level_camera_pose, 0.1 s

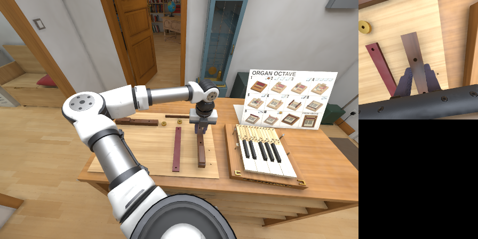R 99 479 394, 0 100 1, 100 0 -7, 27. Base. Camera 1459, 0 71 70, 100 0 0
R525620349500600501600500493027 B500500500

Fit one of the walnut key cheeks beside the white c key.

R530611348500600500600500493000
